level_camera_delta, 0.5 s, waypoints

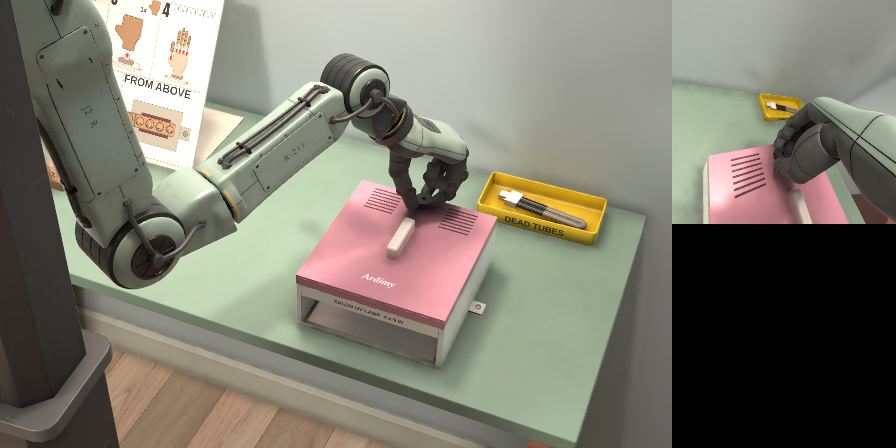R 139 900 1153, 1 100 1, 92 -1 40, 15, tips 16 37 148, 31 70 150, 7 74 150, -14 51 67. Base. Camera 1017, 1 64 77, 100 -1 0

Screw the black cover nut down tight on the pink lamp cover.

R501500499498535501485t513530488i496485494m500483492r500499501 B500500500
